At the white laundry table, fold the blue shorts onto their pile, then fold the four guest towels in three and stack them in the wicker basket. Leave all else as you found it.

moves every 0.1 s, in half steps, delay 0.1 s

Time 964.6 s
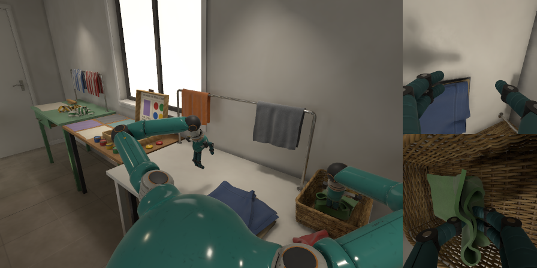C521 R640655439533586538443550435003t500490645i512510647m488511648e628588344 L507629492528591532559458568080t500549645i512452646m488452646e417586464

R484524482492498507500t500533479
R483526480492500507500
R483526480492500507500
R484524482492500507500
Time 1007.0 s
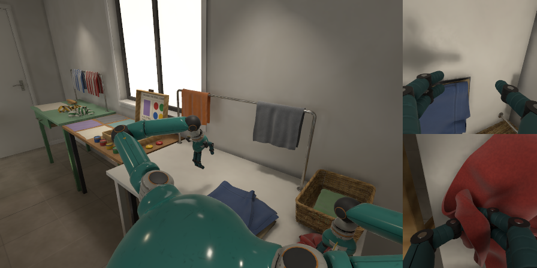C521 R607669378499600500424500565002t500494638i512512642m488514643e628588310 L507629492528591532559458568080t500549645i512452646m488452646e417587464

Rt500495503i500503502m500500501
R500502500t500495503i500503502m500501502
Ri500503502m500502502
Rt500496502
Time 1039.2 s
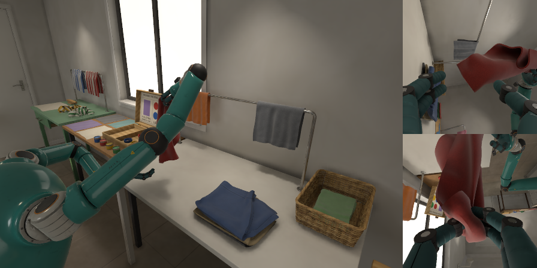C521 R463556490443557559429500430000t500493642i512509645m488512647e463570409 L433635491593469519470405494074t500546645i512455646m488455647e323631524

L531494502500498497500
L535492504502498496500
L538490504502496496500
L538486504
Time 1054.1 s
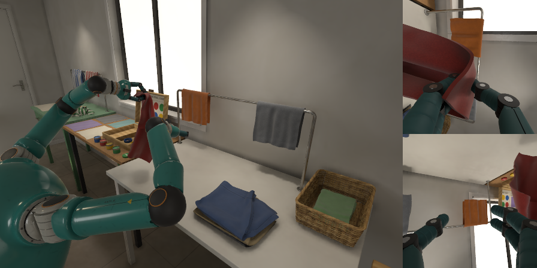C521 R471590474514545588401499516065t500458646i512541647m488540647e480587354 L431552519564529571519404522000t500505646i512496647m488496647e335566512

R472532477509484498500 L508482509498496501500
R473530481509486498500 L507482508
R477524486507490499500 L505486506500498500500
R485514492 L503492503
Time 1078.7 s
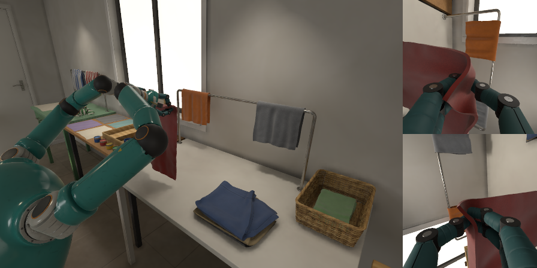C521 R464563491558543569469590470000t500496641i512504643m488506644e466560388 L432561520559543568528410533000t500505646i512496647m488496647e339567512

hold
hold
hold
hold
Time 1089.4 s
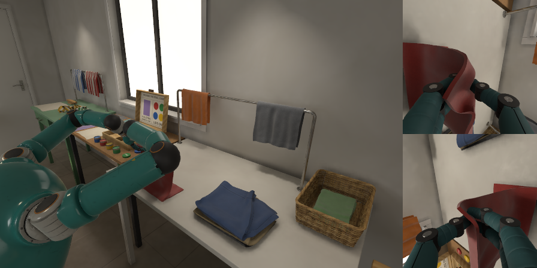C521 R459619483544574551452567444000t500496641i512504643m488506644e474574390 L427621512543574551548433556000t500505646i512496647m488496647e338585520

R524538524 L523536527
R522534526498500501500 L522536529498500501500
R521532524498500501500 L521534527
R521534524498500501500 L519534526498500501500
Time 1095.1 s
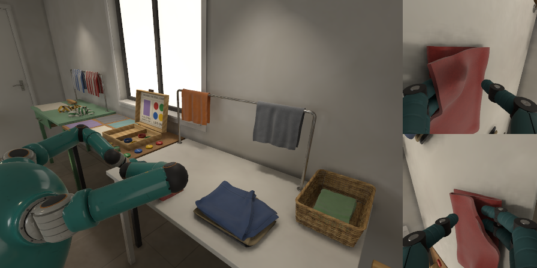C521 R451661474544573552452568444035t500473645i512526646m488525647e479595396 L421660506544573551548432556036t500527646i512474647m488474647e339606524

R484496482492500507500e497486497 L481496474494500505500e500486500
R484494482492500507500 L479494476494500505500
R486494483494500505500 L480494477494500505500
R487496485494500505500 L482496479494500505500
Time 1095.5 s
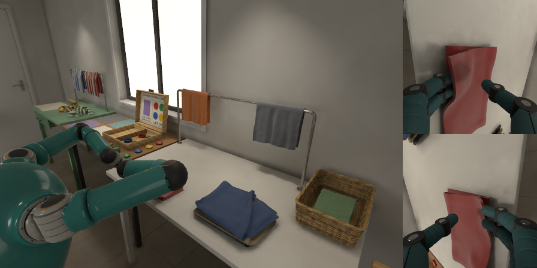C521 R448660470541578548450563441036t500473645i512526646m488526647e479592396 L417660501541577548551437558036t500527646i512474647m488474647e340604523

R488494486495500504500 L486494483494500505500
L491496489
R499500498498500501500
hold
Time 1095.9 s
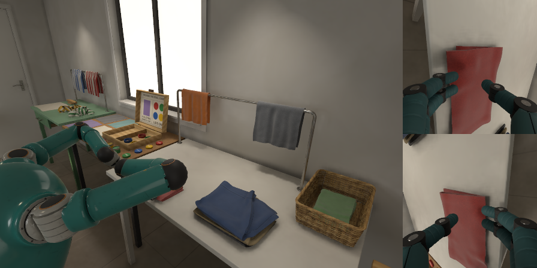C521 R446659468539580546448560439036t500473645i512526646m488526647e479591395 L414659498539580546552440560036t500527646i512474647m488474647e339603523

hold
hold
hold
R500490503500506506500t500498500i500502500m500502500 L494492502t500501500i500498500m500499500
R500480506499512511500t500496500i500504500m500504500 L488482505t500503500i500497500m500497500
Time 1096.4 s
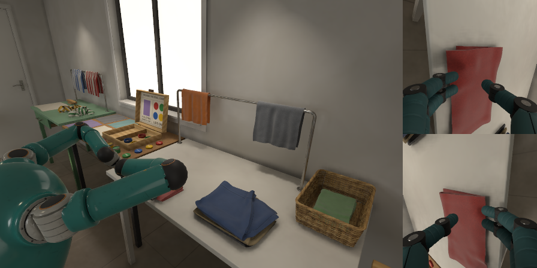C521 R446659468539580545447559439036t500473645i512526646m488526647e479591395 L414659498539580546553440560036t500527646i512474647m488474647e339603523

R499474508500516513500 L487476506
R501472510499518514500t500496500i500504500m500504500 L487476506t500503500i500497500m500497500
R502474511499518514500t500497500i500503500m500503500 L485476507t500502500
R502476511499518514500t500496500i500504500m500504500 L482474507500500497500t500503500i500497500m500497500
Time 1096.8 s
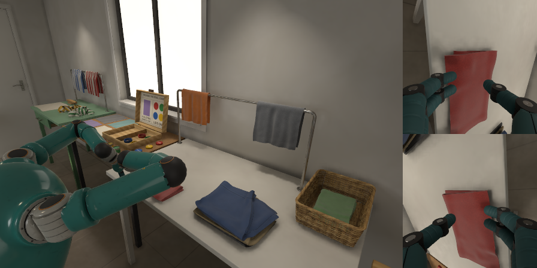C521 R446653469536584540434553447044t500469645i512530646m488530647e478588395 L411654499539580546552440560042t500530646i512471647m488471647e336600524

R500478513499518517500t500496500i500504500m500504500 L481474508
R499480514499520517500t500496500i500504500m500504500 L482474510t500503500i500496500m500496500
R500486516500522516500t500496500i500504500m500504500 L484474512i500497500
R500494516500522516500t500496500i500504500m500504500 L481476511t500504500i500496500m500496500
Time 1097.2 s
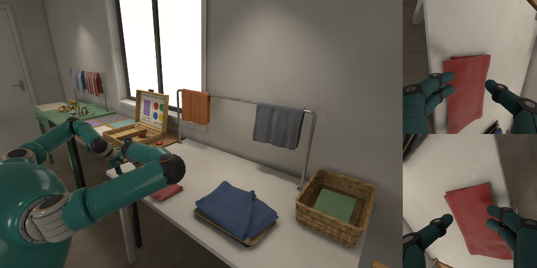C521 R446649472531589534421544457052t500465645i512534646m488534647e477587396 L407648501540579546552439560048t500533646i512468647m488468647e330597525

R500498518499526517500t500495500i500505500m500505500 L479476513t500503500
R500498521497528515500 L481476514502498499500t500504500i500497500m500497500
R498500523497530515500t500495500i500505500m500505500 L480478517
R497500524497530515500m500504500e487496527 L480478517t500503500i500497500m500497500
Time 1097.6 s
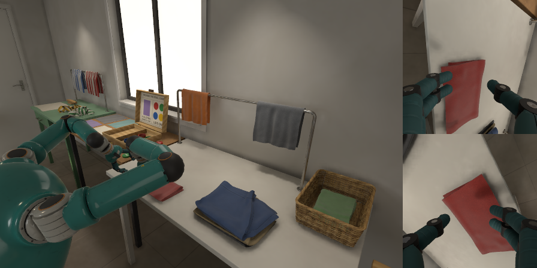C521 R446648476526592527409533474062t500460645i512539646m488539647e476587400 L403643504540579547551438560055t500536646i512465647m488465647e324594525

R498500525497530515500t500494500i500506500m500506500 L479478518
R498500528497532515500t500497500i500504500m500504500 L477478520t500503500i500497500m500497500
R498502528496532514500t500494500i500506500m500506500 L477480520
R497500527496530514500t500497500i500504500m500504500 L477480520t500503500i500497500m500497500
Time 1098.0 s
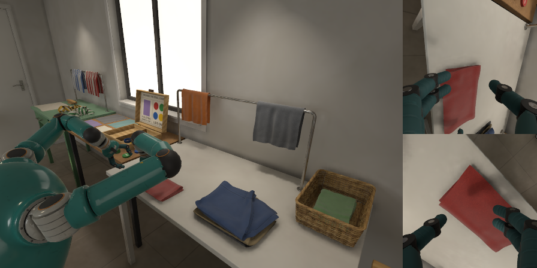C521 R445648482521596519402522496072t500455645i512544646m488544647e473588406 L398638508540579547551438560060t500539646i512462647m488462647e316591525

R495498528497530515500t500493500i500507500m500507500 L477480520502500499500
R495498528497532515500t500497500i500504500m500503500 L476480521t500503500i500497500m500497500
R494500526499532514500t500493500i500506500m500506500 L476482521t500502500
R494502524499530514500t500497500i500503500m500503500 L476484521t500503500i500497500m500497500
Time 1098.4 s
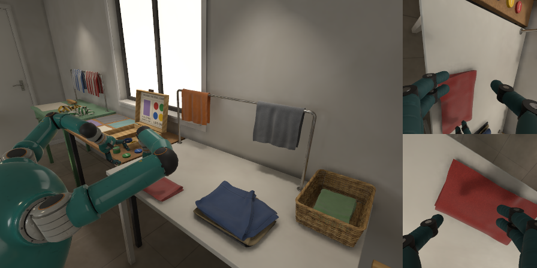C521 R444648488514598513403511520083t500449645i512550647m488549647e470589413 L393633513541578548551437559065t500542646i512460647m488460647e307589524

R492504525496530514500t500493500i500506500m500507500 L476484521t500502500
R489508528494532511500t500498500i500502500m500503500 L474484522502500499500t500502500i500497500m500497500
R487514527494532508500t500494500i500507500m500507500 L476484524
R485522526494530508500t500498500i500503500m500502500e476512531 L476486524t500502500i500497500m500497500
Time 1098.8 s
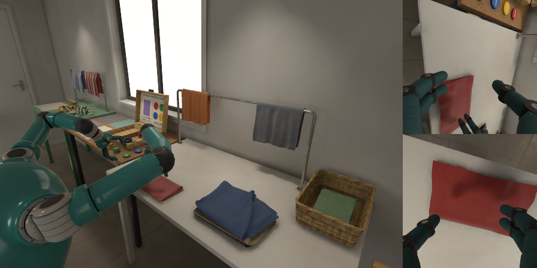C521 R442649494507600507409503542093t500444645i512554647m488555647e466592419 L387630518541578548550437559070t500544646i512457647m488457647e298588522

R488528523495530510500t500493500i500507500m500506500e478512530 L474488522t500502500i500498500m500498500
R493530519494528508500t500497500i500502500m500502500 L476488521t500503500i500498500m500498500
R495530512495522507500t500495500i500505500m500505500 L479488521
R497532505497516505500t500497500 L477490522502500499500t500502500i500498500m500498500
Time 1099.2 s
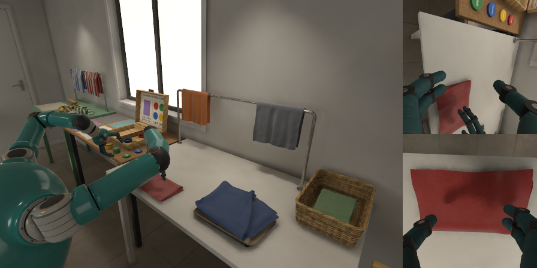C521 R439655498501600501421501561104t500439646i512560647m488559647e461595425 L382627522541577548550437559074t500546646i512455647m488455647e289587519

R500534500 L476492521
R500538500500502500500 L477492520t500502500i500497500m500498500
R500540500 L480492520i500498500m500498500
R500536500 L483494517
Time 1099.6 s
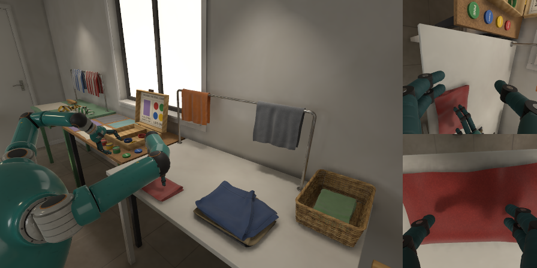C521 R439663499500600500424500565109t500436646i512563647m488562647e460600427 L377625527542577549550436558078t500548646i512453647m488453647e282587516

R500524500 L488498510
hold
hold
hold
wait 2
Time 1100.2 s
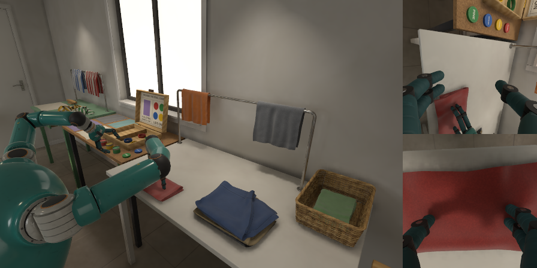C521 R439667499500600500424500565109t500436646i512563647m488562647e461602427 L375625529541577549550436558080t500549646i512452647m488452647e278587514

R500502500
hold
R500504500
R500504500
R500504500
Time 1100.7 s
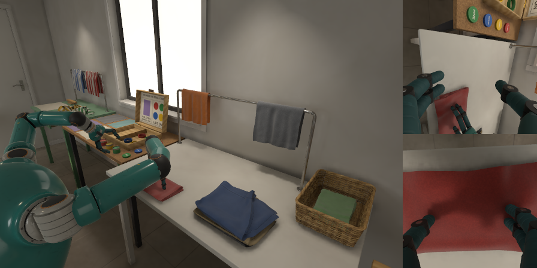C521 R439668499500600500424500565109t500436646i512563647m488562647e461603427 L375625529541577549550436558080t500549646i512452647m488452647e278587514

R500504500
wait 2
Rm500501499
hold
R500502500500498500500
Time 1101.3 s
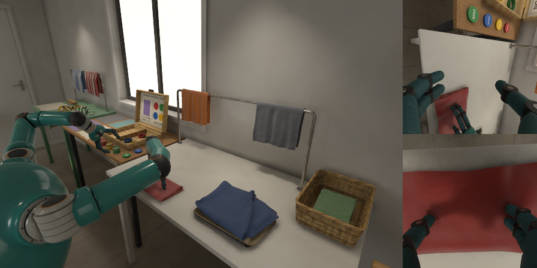C521 R439668499500600500424500565110t500436645i512563647m488562647e461603427 L375625529541577549550436558080t500549646i512452647m488452647e278587514

R500502500500492500500
R502502499500484500500m500501500
R502502499500480500500
R502504499500478500500
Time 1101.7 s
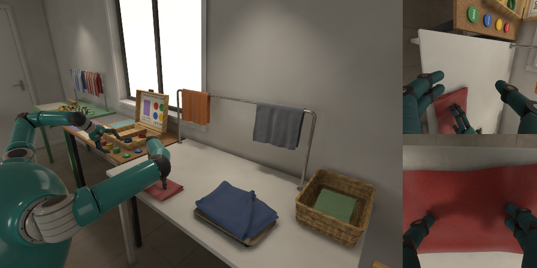C521 R439669498500600500419500559110t500436645i512563647m488563646e461603427 L375625529541577549550436558080t500549646i512452647m488452647e278587514

R502502499499478498500
R502502499499476498500
R500502500500474500500
R500504500500474500500
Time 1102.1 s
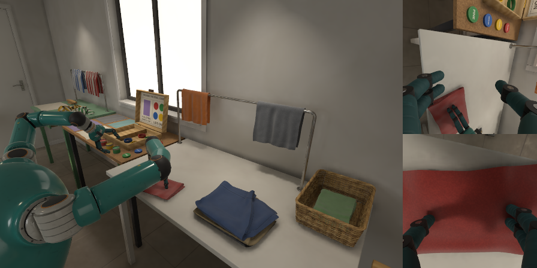C521 R439669498500600500410500543110t500436645i512563647m488564646e461604427 L375625529541577549550436558080t500549646i512452647m488452647e278587514

R502502499500474500500
R500502497500472500500
R500504497500472500500i500499500
R500504497500472500500m500499501
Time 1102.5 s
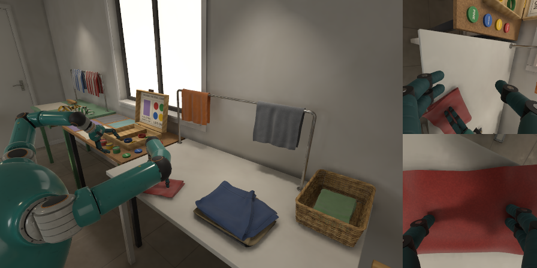C521 R440669498500600500403500524111t500436645i512564647m488564646e462605426 L375625529541577549550436558080t500549646i512452647m488452647e278587514

R502504499499472498500
R502504499499470498500
R500504497500470500500i500499500
R500504497500470500500
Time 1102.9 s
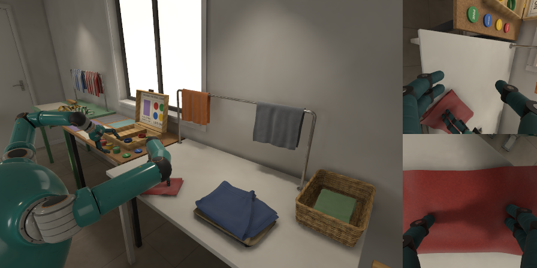C521 R440669498500600500400500503110t500436645i512563646m488563647e462605426 L375625529541577549550436558080t500549646i512452647m488452647e278587514

R500504497499470498500
R500504497499470498500
R499502496500470500500
R500504494500470500500
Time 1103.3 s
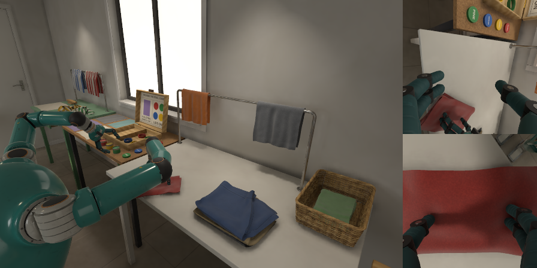C521 R440669497500600500402500481110t500436645i512563646m488563647e462606426 L375625529541577549550436558080t500549646i512452647m488452647e278587514

R500504494502470499500t500501500
R499502496500470497500m500500499
R498504494499472498500
R498504494500472500500
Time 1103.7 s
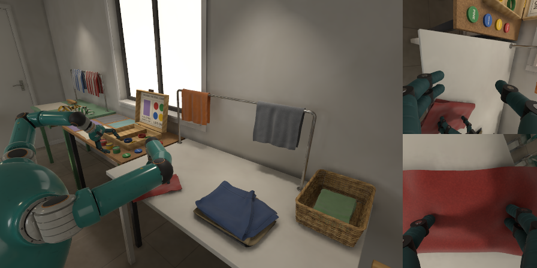C521 R440669496500600500409500460109t500436645i512563646m488563647e463606425 L375625529541577549550436558080t500549646i512452647m488452647e278587514

R499504493500472500500
R498504494499474498500
R498504494499476498500
R496504493500474500500
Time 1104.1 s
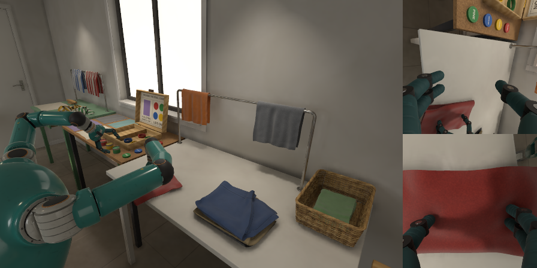C521 R439669495500600500418500443109t500436645i512563646m488563646e464607424 L375625529541577549550436558080t500549646i512452647m488452647e278587514

R498504494500476500500
R498504494500478500500i500499501m500501501
R498504494500478500500
R498504494500480500500t500500501
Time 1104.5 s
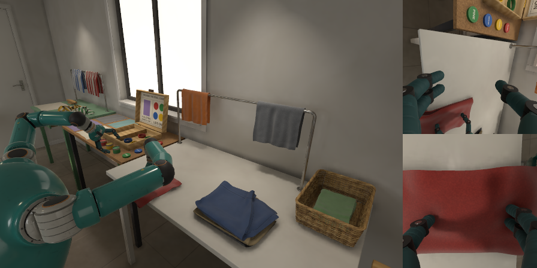C521 R439669493500600500429500429110t500436645i512563647m488563646e465607423 L375625529541577549550436558080t500549646i512452647m488452647e278587514

hold
R502504499500496497500
R502504499
Rt500500499
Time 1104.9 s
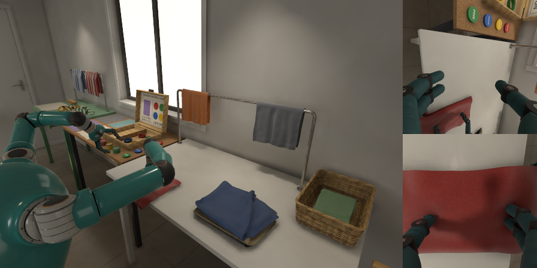C521 R438669493500600500435500424110t500436646i512563647m488563647e465607423 L375625529541577549550436558080t500549646i512452647m488452647e278587514

R502504499500500500500i500499500
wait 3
Rm500501499
R500500500
R499484498505500496500t500506501i500496500m500498500
R500464497508500493500t500511502i500492501m500493501
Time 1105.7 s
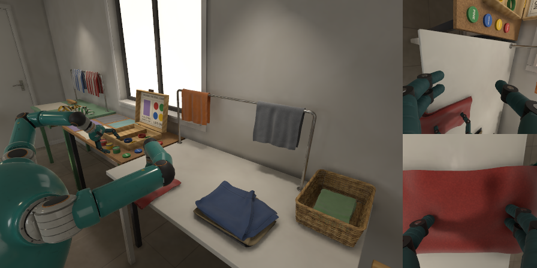C521 R438669493500600500435500424110t500436645i512563647m488563647e465607423 L375625529541577549550436558080t500549646i512452647m488452647e278587514

R498454494509500492500t500518502i500487502m500488502
R493456492509500492500t500516501i500488502m500487502
R489466491512500490500t500495499i500503499m500501499
R487476488517500486500t500494499i500501499m500500499e508474485
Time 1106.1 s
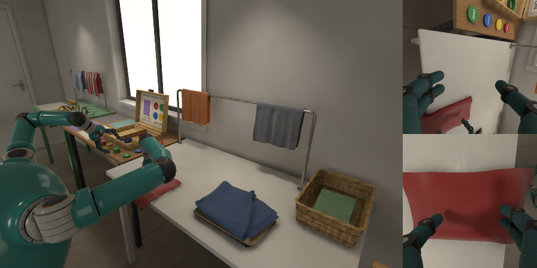C521 R438660492505600506435508424084t500451647i512552648m488553648e467602420 L375625529541577549550436558080t500549646i512452647m488452647e278587514

R480482480518500484500t500490498i500506498m500505498e511474480
R472486474520500483500t500499499i500500499m500500499
R467492468521500482500
R464490465521500482500t500503500i500497500m500497500
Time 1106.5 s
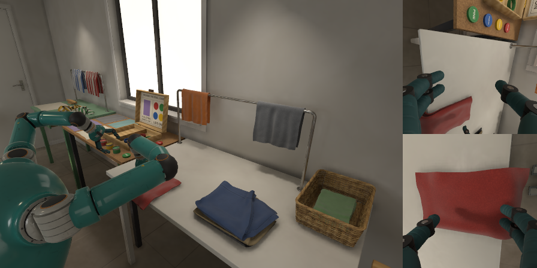C521 R434656488517597520437526427094t500443646i512555647m488555647e469597416 L375625529541577549550436558080t500549646i512452647m488452647e278587514

R465494462521500482500t500507500
R465498462521500482500t500504500i500497500m500497500 L500500500
R465504462521500482500t500506500i500495500m500495500
R466510463520500483500t500515500i500487500m500487500
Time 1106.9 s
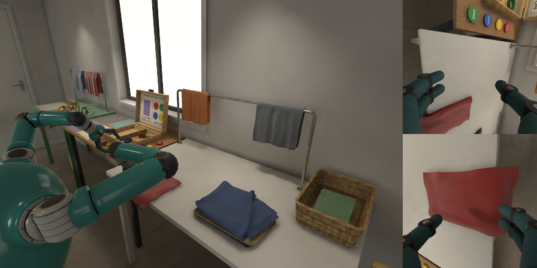C521 R426655480531588536443547433087t500449646i512553647m488553647e469594416 L375625529541577549550436558080t500549646i512452647m488452647e278587514

R469518464518500484500t500501500i500496500m500496500
R467522465518500484500t500499500i500497500m500497500
R471526469517500486500t500493500i500499500m500499500e467510539
R479528476517500486500t500502500i500493500m500493500e464502538
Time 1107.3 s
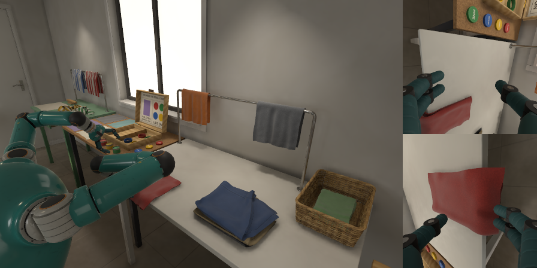C521 R419657472541577549450564441074t500454646i512545647m488545647e465596421 L375625529541577549550436558080t500549646i512452647m488452647e278587514

R487528485514500488500t500501500i500499500m500499500e462494535
R492530491511500491500t500505500i500497500m500496500e465492533 Le496496498
R495530497509500492500t500502500i500502500m500502500e467490529
R496534498508500493500i500501500m500501500e464492528
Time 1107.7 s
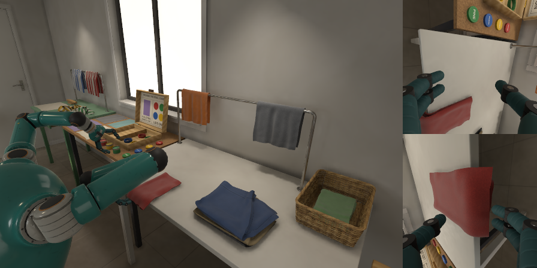C521 R416664468548567557456574449071t500454646i512542647m488542647e457596429 L375625529541577549550436559080t500549646i512452647m488452647e278587514

R497536497505502493500e464500528
R499528498505500496500e466498522
R499518498502500499500e484498512
Re493500504
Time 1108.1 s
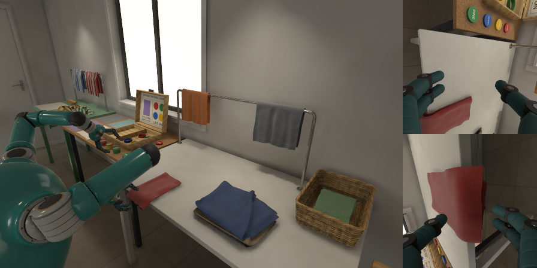C521 R416670468551562560460579453070t500455646i512543647m488543647e450595435 L375624529541577549550436558080t500549646i512452647m488452647e278586514

R500502500500500500500
hold
hold
R505508506502500499500t500497500i500503500m500503500
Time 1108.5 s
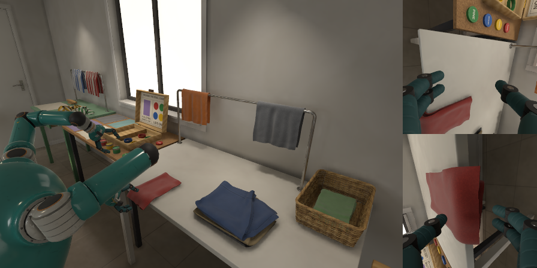C521 R416671468551561560460579453070t500455646i512543647m488543647e449595435 L375625529541577549550436558080t500549646i512452647m488452647e278586514

R512518514503500497500t500496500i500505500m500505500
R516524518503500495500t500495500i500506500m500506500
R520524523505500493500
R523516527506500495500t500495500i500505500m500505500
